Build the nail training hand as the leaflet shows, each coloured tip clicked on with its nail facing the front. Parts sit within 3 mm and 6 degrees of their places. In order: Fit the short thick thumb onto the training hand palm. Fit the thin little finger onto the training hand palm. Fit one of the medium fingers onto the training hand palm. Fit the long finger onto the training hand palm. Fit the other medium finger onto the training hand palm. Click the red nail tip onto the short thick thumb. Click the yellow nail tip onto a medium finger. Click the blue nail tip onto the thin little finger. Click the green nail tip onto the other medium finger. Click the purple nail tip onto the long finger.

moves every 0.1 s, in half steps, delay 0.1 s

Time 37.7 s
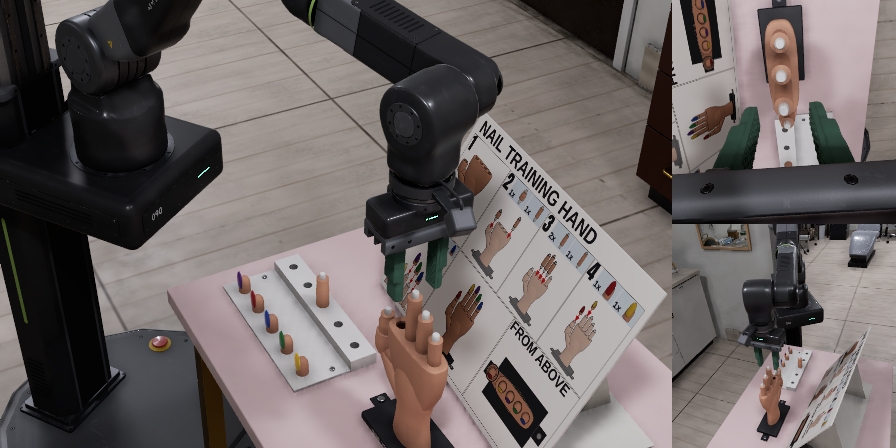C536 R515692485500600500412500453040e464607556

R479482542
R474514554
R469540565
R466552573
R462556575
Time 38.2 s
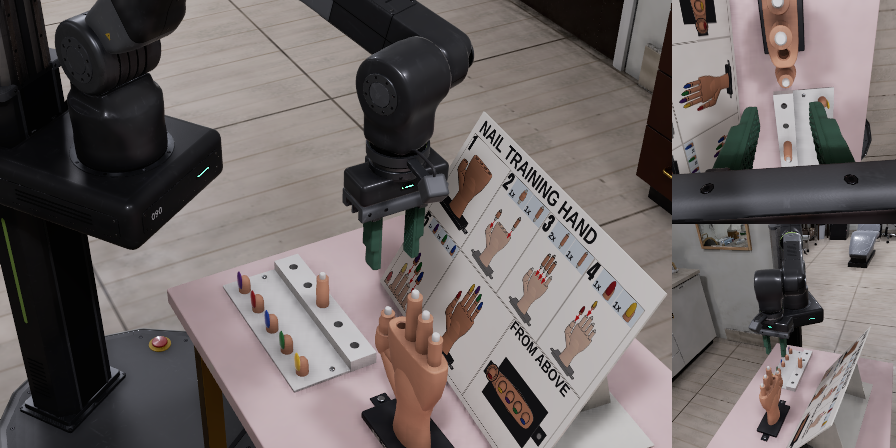C536 R509694499500600500412500453040e458597565

R461558576
R464558577
R464558577
R462558575
R462560575
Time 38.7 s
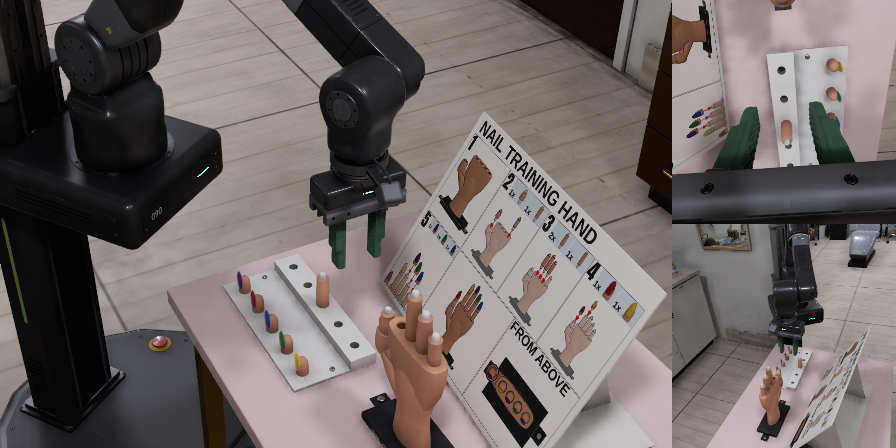C536 R498711520500600500412500453040e454591573

R464560574
R468558569
R470556562
R476546547
R483532531
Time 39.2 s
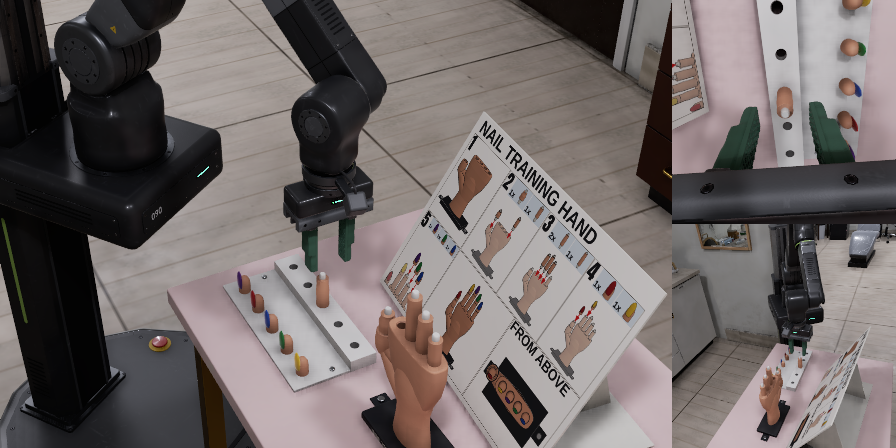C536 R489727538499600500412499453040e457591578

R491516515
R497504505
hold
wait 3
R499498498
hold
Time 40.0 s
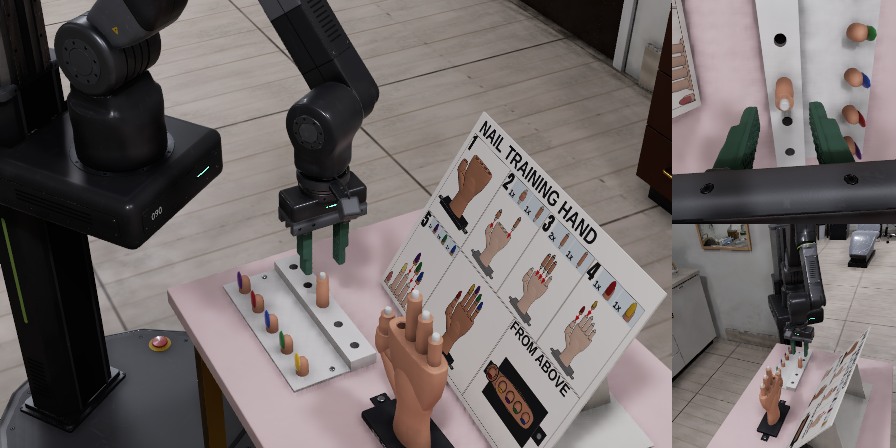C536 R488731541500600500412500453040e459592578

hold
hold
R498512501
R498526501
R498534501
R498536501
